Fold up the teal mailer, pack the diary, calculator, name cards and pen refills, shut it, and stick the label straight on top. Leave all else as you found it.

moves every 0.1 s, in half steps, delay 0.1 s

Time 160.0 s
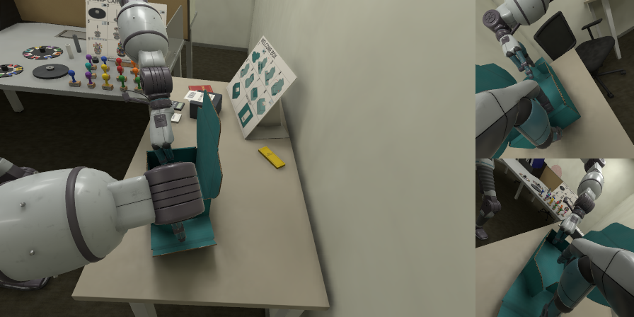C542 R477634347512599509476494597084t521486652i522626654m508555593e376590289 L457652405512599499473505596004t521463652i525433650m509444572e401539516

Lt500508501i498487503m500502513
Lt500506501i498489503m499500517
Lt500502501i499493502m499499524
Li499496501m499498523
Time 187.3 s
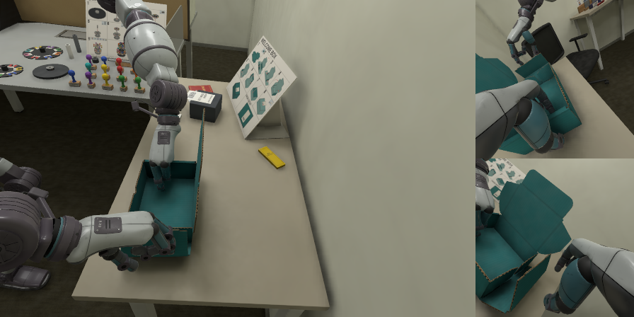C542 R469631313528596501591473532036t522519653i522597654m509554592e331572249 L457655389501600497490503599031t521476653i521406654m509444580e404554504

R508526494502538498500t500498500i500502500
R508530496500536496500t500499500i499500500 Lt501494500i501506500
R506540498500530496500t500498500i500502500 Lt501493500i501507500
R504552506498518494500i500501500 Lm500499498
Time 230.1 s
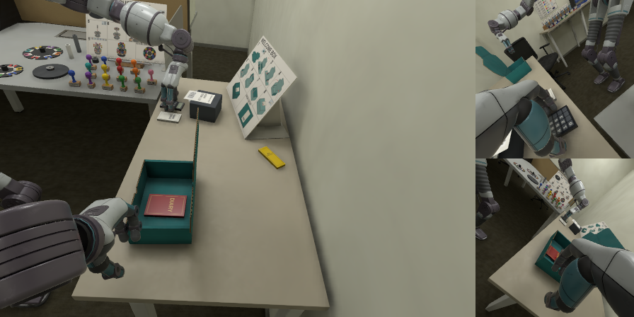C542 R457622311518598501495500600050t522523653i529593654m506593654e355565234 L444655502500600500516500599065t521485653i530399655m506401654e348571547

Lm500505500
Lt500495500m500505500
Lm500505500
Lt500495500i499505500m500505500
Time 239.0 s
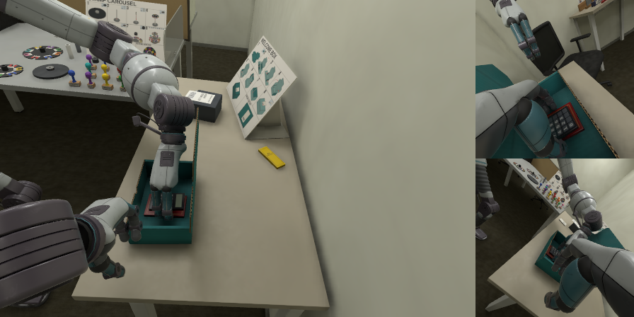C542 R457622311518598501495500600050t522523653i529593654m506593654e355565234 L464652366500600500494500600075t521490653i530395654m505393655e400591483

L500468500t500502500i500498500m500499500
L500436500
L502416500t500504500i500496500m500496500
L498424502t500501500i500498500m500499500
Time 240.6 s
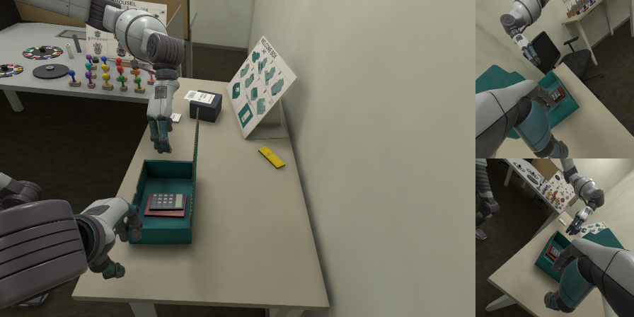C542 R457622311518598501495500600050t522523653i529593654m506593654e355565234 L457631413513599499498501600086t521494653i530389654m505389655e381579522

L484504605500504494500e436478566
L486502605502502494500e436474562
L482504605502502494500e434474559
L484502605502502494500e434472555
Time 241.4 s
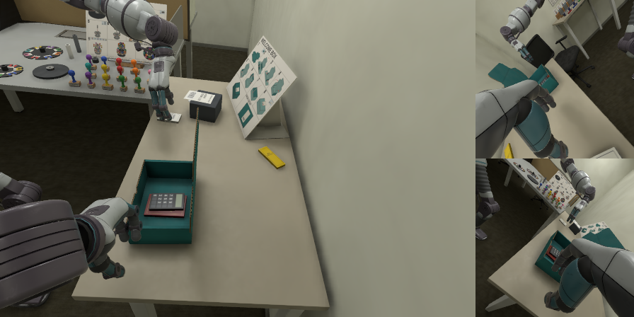C542 R457622311518598501495500600050t522523653i529593654m506593654e355565234 L449632456522597499503501600086t521494653i530389654m505389655e353568546

L482506607502502494500
L486502599502502494500
L492500564
hold
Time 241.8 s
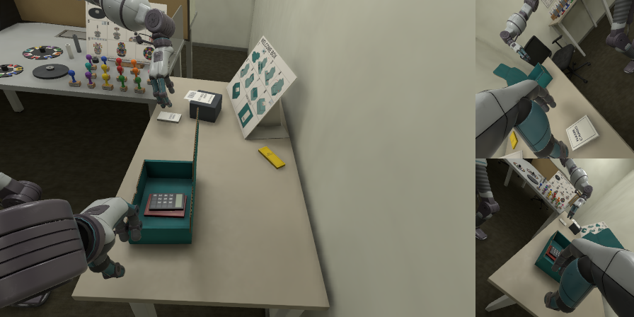C542 R457622311518598501495500600050t522523653i529593654m506593654e355565234 L446632477527596499505500600086t521495653i530389654m505389655e340562554

L500502500
hold
hold
hold
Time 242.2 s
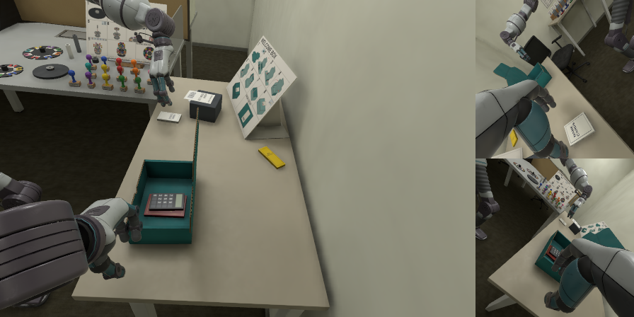C542 R457623311518598501495500600050t522523653i529593654m506593654e355565234 L446632478527596499505500600086t521495653i530389654m505389655e339561554

L502532500501502518500
L504566498503504534500e559540466
L506584496504506540500e570548457
L508578498503504534500m500501500e562544458
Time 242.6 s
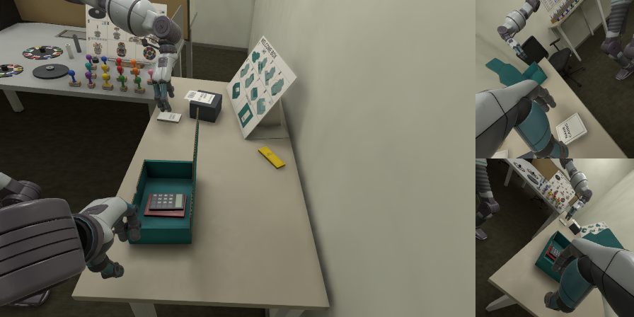C542 R457622311518598501495500600050t522523653i529593654m506593654e355565234 L445641478513599499507500600086t521495653i530389654m505389655e344565551

L502566498503502522500e539536468
L498552498t500498500i500503500m500502500e517524481
L496538500t500499500i500502500m501500500
L498528500t501495500i500504500m500501500
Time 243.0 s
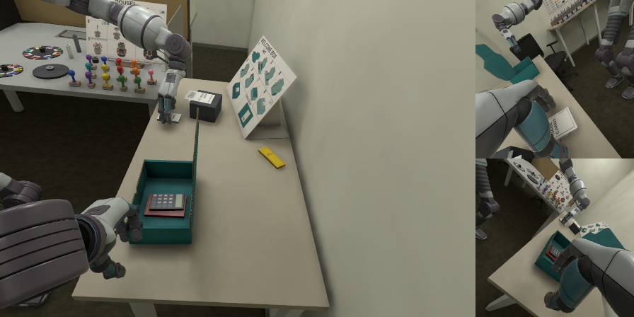C542 R457622311518598501495500600050t522523653i529593654m506593654e355565234 L445653478500600500508500600084t521494653i530390654m505390655e353572545

L502516500t500499500i500502500m500501500
Lt500496500i500505500m500505500
Lt500495500i500506500
hold
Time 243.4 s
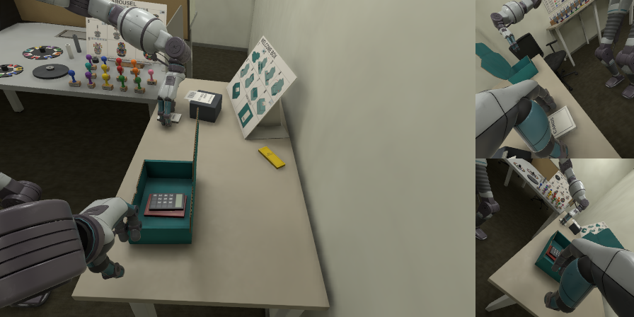C542 R457622311518598501495500600050t522523653i529593654m506593654e355565234 L445655477500600500508500600080t522493653i530394654m506391654e353573544

Lt500495500i500506500m500505500
Lt500495500m500505500
Lt500494500i500506500
Lm500505500
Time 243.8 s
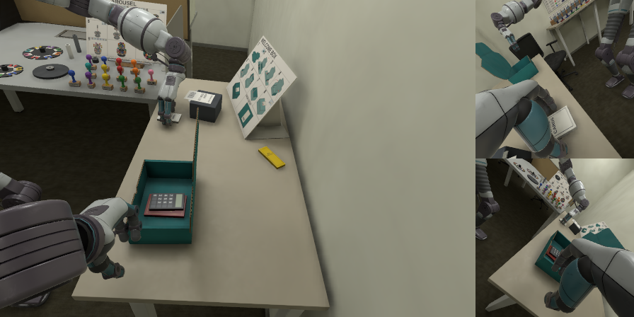C542 R457622311518598501495500600050t522523653i529593654m506593654e355565234 L445655477500600500508500600074t522491653i530397654m506397654e353573544

Lt500494500
Lt500494500i500505500m499504500
Lm499504500
Lt500494500i500505500m500504500
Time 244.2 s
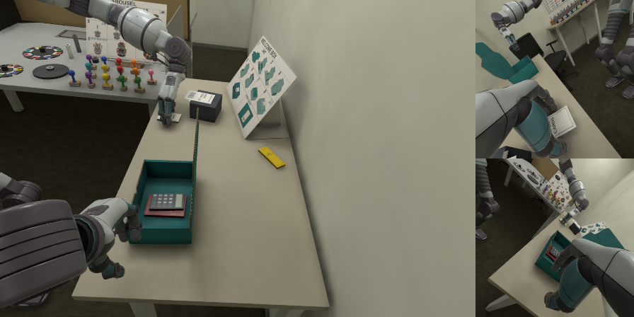C542 R457622311518598501495500600050t522523653i529593654m506593654e355565234 L445655477500600500508500600067t521488653i530399654m506402654e353573544

Li500505500m500504500
Lt500495500m500504500
Lt500495500i500505500m500504500
Lt500495500m500504500
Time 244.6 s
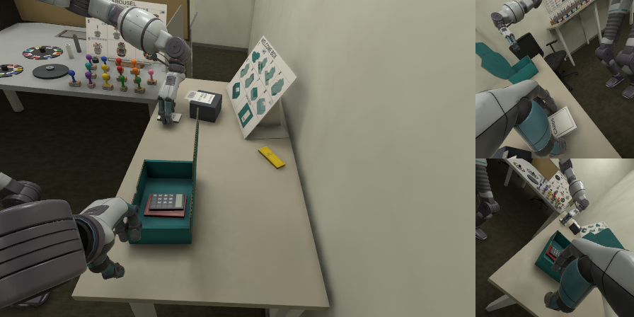C542 R457622311518598501495500600050t522523653i529593654m506593654e355565234 L445655477500600500508500600061t521485653i530400654m506407654e353573544

Lt500494500i500505500m500504500
Li500505500m500499500
Lt500499500m500499500
Li500505500
hold
Li500505500
hold
Li500505500
Li500505500
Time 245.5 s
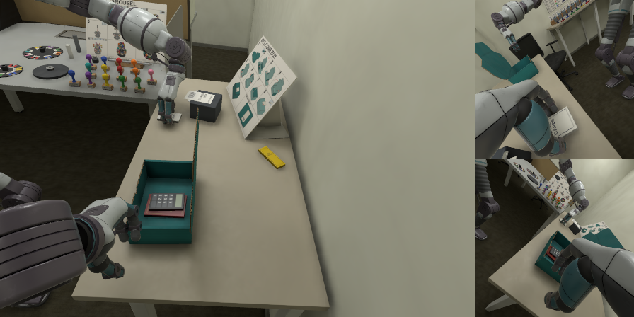C542 R457622311518598501495500600050t522523653i529593654m506593654e355565234 L445655477500600499508501600058t521485653i530404655m506408654e353573544

Li500505500
Li500505500
Li500506500
hold
Li500506500
Li500506499
Li500507499
hold
Lt500496500i500501500
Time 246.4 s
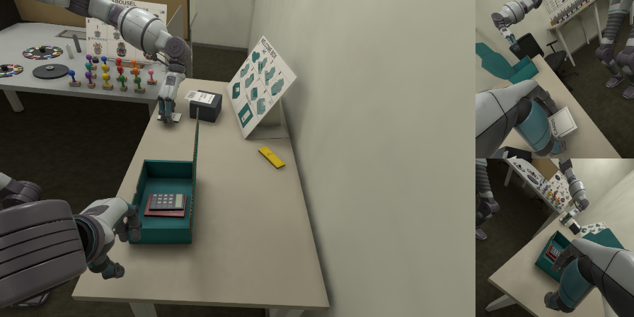C542 R457622311518598501495500600050t522523653i529593654m506593654e355565234 L445655477500600500508501600056t521484653i530409655m506408654e353573544

Lt501490499i500505499m500502499
Lt501485499i500508499m500504499
Lt501484498i500510498m500505499
Li500511498m500505499
Lm500506499
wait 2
L498478502
L498446502
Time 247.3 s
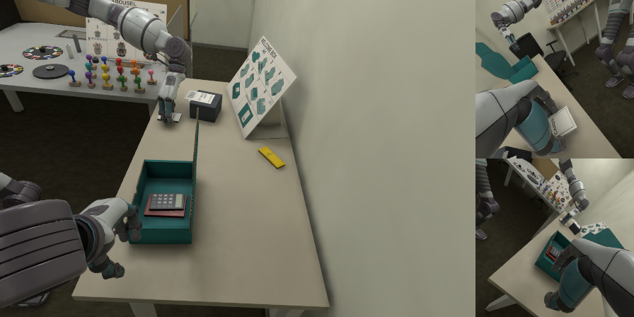C542 R457622311518598501495500600050t522523653i529593654m506593654e355565234 L446655477500600500508500600052t522482653i530409654m505409654e353573544

L502420502
L500418498500498500500e497466514
L500424490e500470510
L503436476e508478504
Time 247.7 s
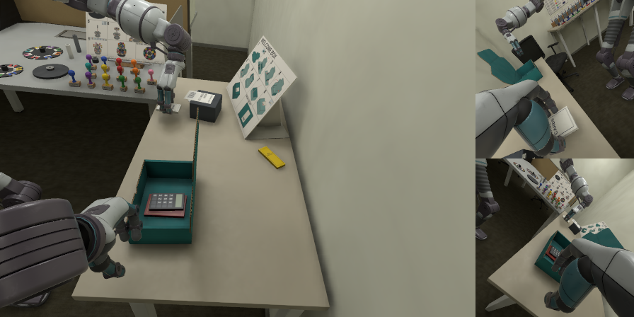C542 R457622311518598501495500600050t522523653i529593654m506593654e355565234 L445642478500600500508500600052t521482653i530410654m505409654e352568547

L508458446498498500500
L511478420500496500500
L512490399500496502500
L514494393500496500500
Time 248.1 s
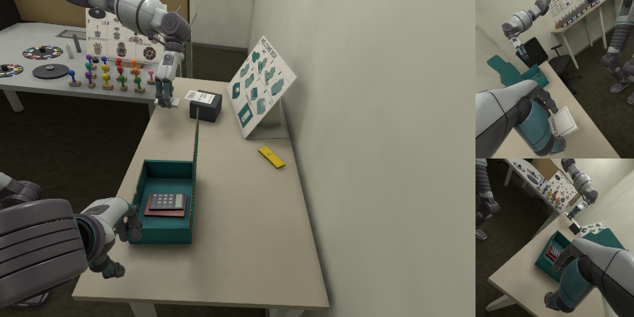C542 R457622311518598501495500600050t522523653i529593654m506593654e355565234 L447632468500600500506500600052t521482653i530410654m505409654e355567546

L514496391498496500500e551520462
L512498393498496500500e551518460
L512496393500496500500e552518456
L512496391500496498500e550522452
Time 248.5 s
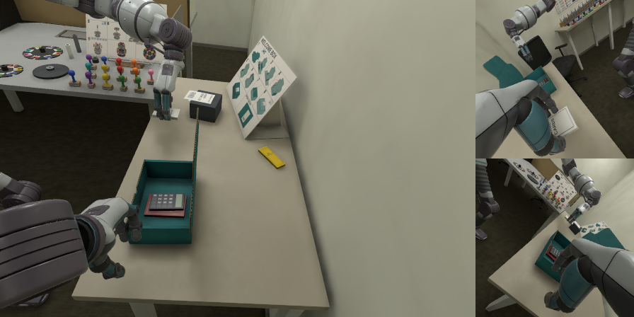C542 R457622311518598501495500600050t522523653i529593654m506593654e355565234 L450631446499600500503500600052t521482653i530410654m505409654e366571538

L514496391500496498500e552520448
L514498391498496498500e552520444
L514496391498496500500e552518442
L512496393498496500500e552518438
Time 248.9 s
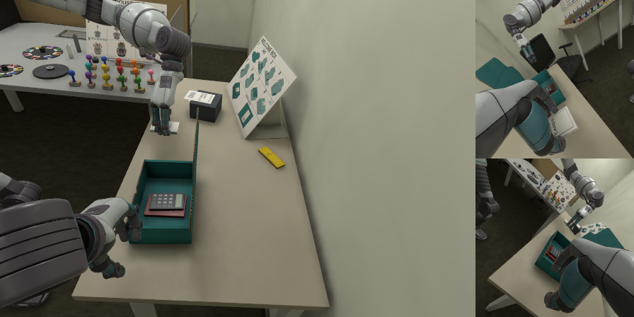C542 R457622311518598501495500600050t522523653i529593654m506593654e355565234 L453631424500600500500500600052t521482653i530410654m505409654e377575527

L512496393500496498500e552516436
L512496391500496498500e549514432
L514498391e549512428
L516498393498496498500e549510424
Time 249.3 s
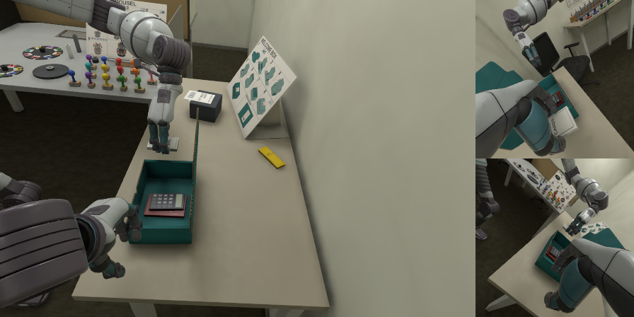C542 R457622311518598501495500600050t522523653i529593654m506593654e355565234 L456630402500600501497499600052t521482653i530410654m505409654e388579514

L516502393
L518502393
L518502393500498500500
L518502399
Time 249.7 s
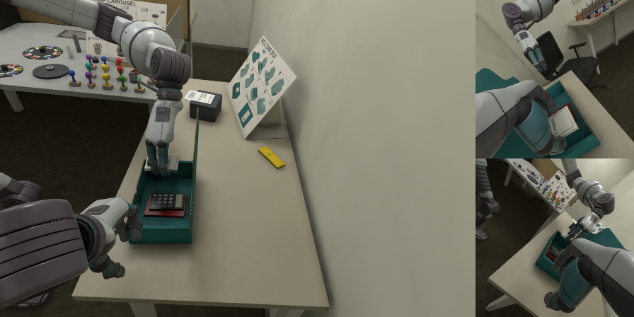C542 R457622311518598501495500600050t522523653i529593654m506593654e355565234 L460630380500600500496500600052t521482653i530410654m505409654e399581498

L512502436500498498500e524498449
L505500476
hold
hold
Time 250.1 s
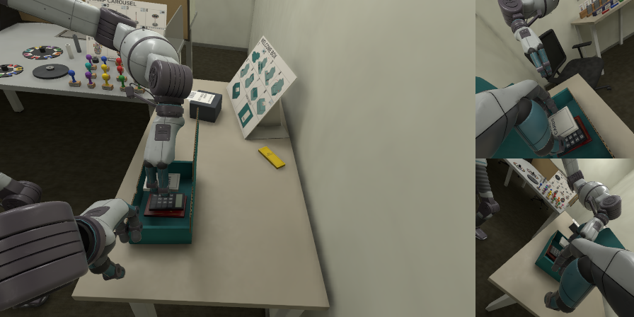C542 R457623311518598501495500600050t522523653i529593654m506593654e355565234 L463631366500600501494499600052t521482653i530410654m505409654e404581486

hold
L500502500
hold
L500502500
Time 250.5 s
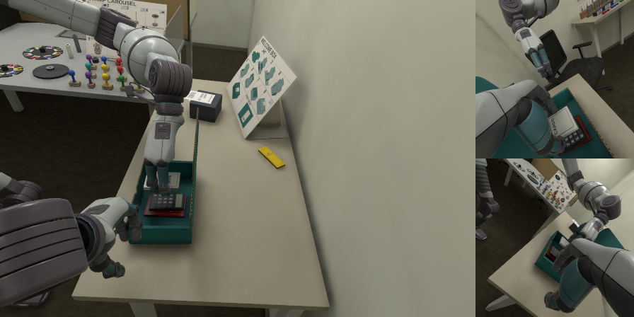C542 R457622311518598501495500600050t522523653i529593654m506593654e355565234 L463630366500600500494500600052t521482653i530410654m505409654e404581486

hold
hold
hold
hold
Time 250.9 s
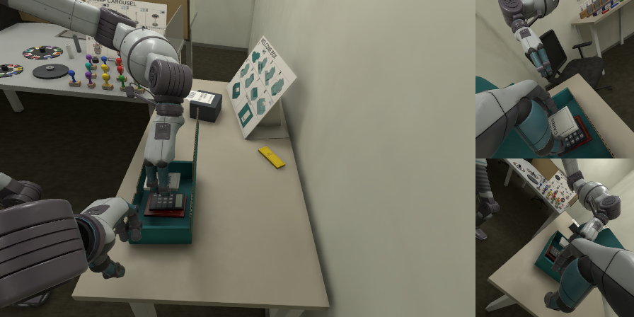C542 R457622311518598501495500600050t522523653i529593654m506593654e355565234 L463631366500600500494500600052t521482653i530410654m505409654e404581486

L504532500
L506564500
L504582500
L504572498
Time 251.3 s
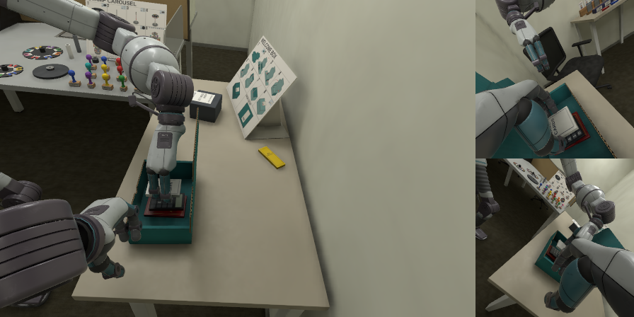C542 R457623311518598501495500600050t522523653i529593654m506593654e355565234 L464639366500600500494500600052t521482653i530410654m505409654e403584485

L500556498
L498538500t500489499i499507499m501504499
L500516500t500496500i500502500m500501500
Lt500501500i500499500m500499500
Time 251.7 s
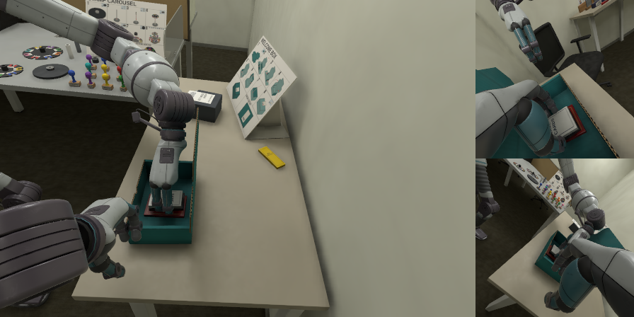C542 R457622311518598501495500600050t522523653i529593654m506593654e355565234 L464649366500600500494500600052t521482653i530409654m506409654e401590483

hold
Lt500501500i500499500m500499500
Li500499500m500499500
Lt500503500i500497500m500497500
Lt500506500i500491500m500491500
Lt500508500i500488500m500488500
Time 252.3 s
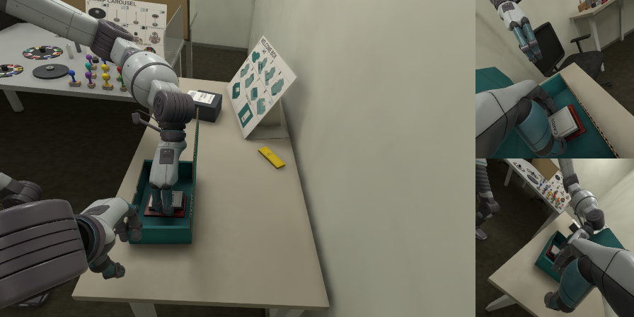C542 R457622311518598501495500600050t522523653i529593654m506593654e355565234 L464649366500600500494500600059t521485653i530406654m506406654e401590483

Li500490500m500490500
Lt500502500
Lt500499500
hold
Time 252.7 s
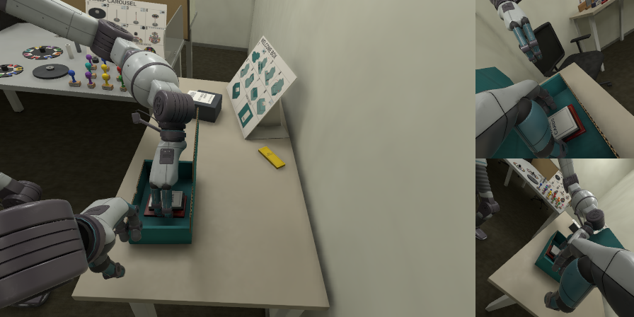C542 R457622311518598501495500600050t522523653i529593654m506593654e355565234 L464649366500600500494500600077t521491653i530394654m505394654e401590483

hold
hold
hold
L500498500
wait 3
L500468500t500498500i500502500m500502500e508480508
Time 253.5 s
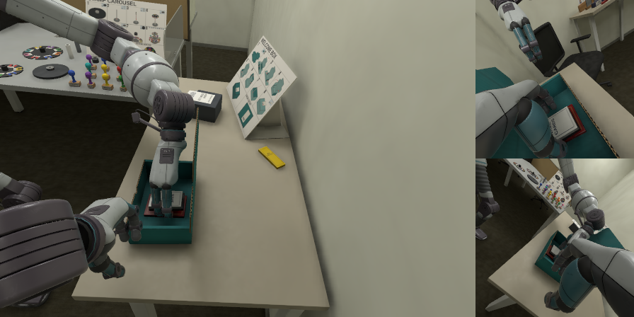C542 R457622311518598501495500600050t522523653i529593654m506593654e355565234 L464649366500600500494500600076t521490653i530394654m505394654e401590483

L500436500500498500500t500496500i500503500m500501500e513466514
L500414502t500498500i500502500
L496424508500496502500t500496500i500503500m500504500
L495442532500486502500t500496500i500503500m500502500
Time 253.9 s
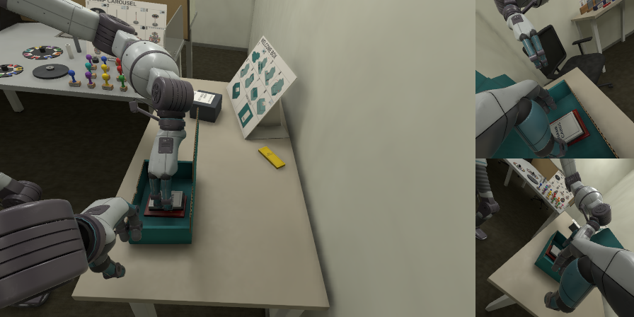C542 R457622311518598501495500600050t522523653i529593654m506593654e355565234 L464639366501600500493500600072t521488653i530397654m505395654e403585485

L494466562500474500500t500499500i500502500
L491486590500464500500t500499500m500501500
L488494605498460500500e448492602
L486498611498458500500e440490604
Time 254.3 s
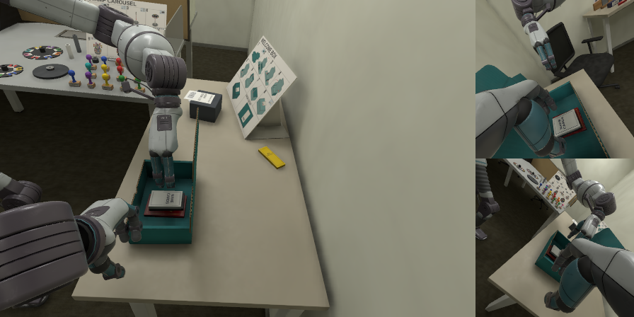C542 R457623311518598501495500600050t522523653i529593654m506593654e355565234 L463630377500600500477500597067t521485653i530399654m506397654e398582497

L486500611500458500500e436490597
L486500609500458502500e433490589
L488498609500458502500e433488583
L488500609500458500500e433488579
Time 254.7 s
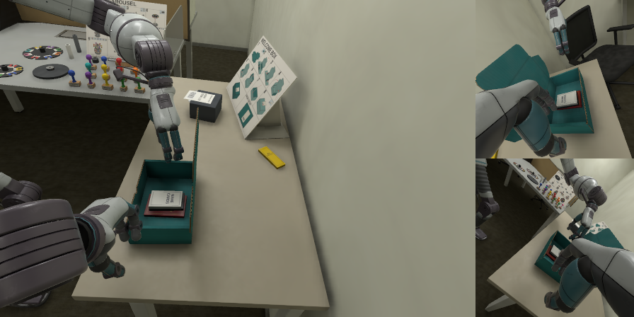C542 R457622311518598501495500600050t522523653i529593654m506593654e355565234 L459630400500600500449500586066t521485653i530399654m506398654e385579517

L490500606500458500500e435486571
L504500594500458500500
L525498575502458500500
L552502548502458502500
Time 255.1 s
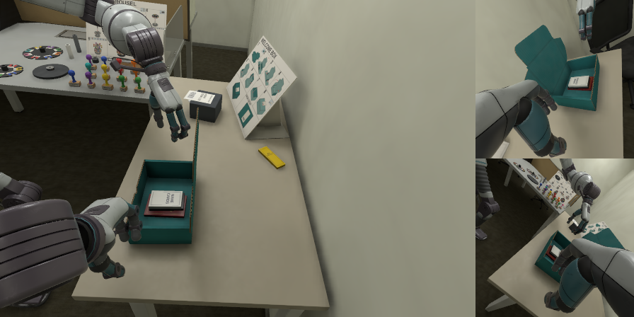C542 R457622311518598501495500600050t522523653i529593654m506593654e355565234 L458629421500600499426501567066t521485653i530399654m506398654e371577532

L579504527502456500500
L598506508502456500500
L608504498502458500500e556518438
L610502494502458500500e561514432
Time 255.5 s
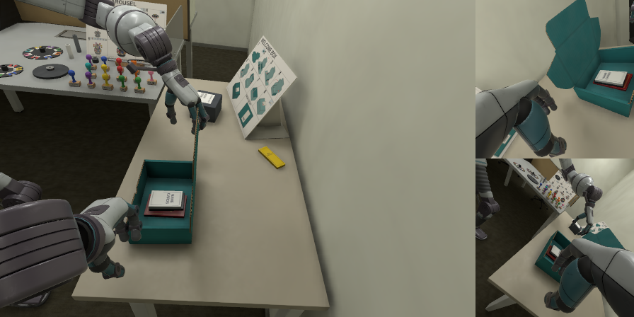C542 R457622311518598501495500600050t522523653i529593654m506593654e355565234 L471630429500600499409500541066t521485653i530399654m506398654e374580528

L610502494502458498500e561512428
L610506494502458498500e561514422
L612502494502456498500e561508416
L612502494502456498500e563504410
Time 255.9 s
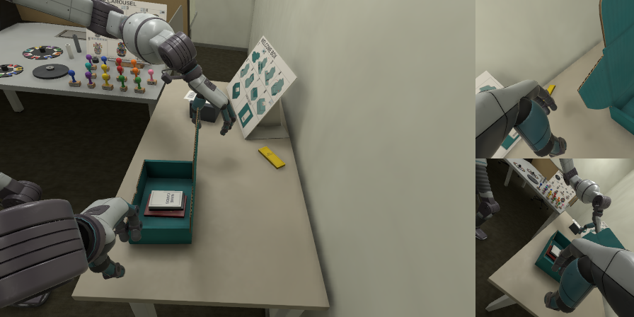C542 R457622311518598501495500600050t522523653i529593654m506593654e355565234 L494631429499600499401499512066t521485653i530399654m506398654e386582514

L612504492502458498500e562498406
L612504492502458498500e562492400
L612502492502458496500e562484392
L612500494504456496500e562476382
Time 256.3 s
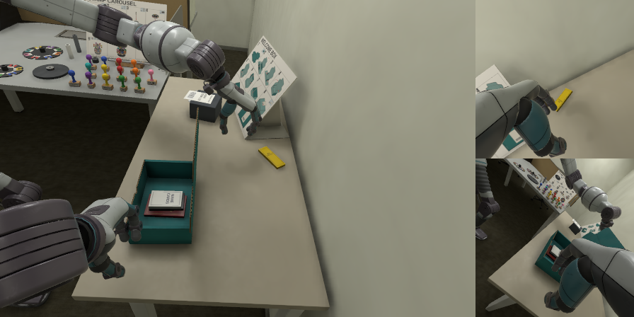C542 R457623311518598501495500600050t522523653i529593654m506593654e355565234 L516631429498600499402498482066t521485653i530399654m506398654e399582495

L608502494504458498500e561466370
L596504492502462498500e553462372
L584500493502468498500
L568500493504474496500
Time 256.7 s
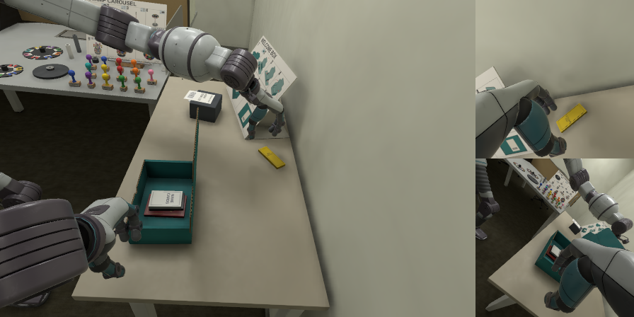C542 R457622311518598501495500600050t522523653i529593654m506593654e355565234 L538632429499600499411498454066t521485653i530399654m506398654e412575471

L542498494504484496500
hold
L502500498
hold
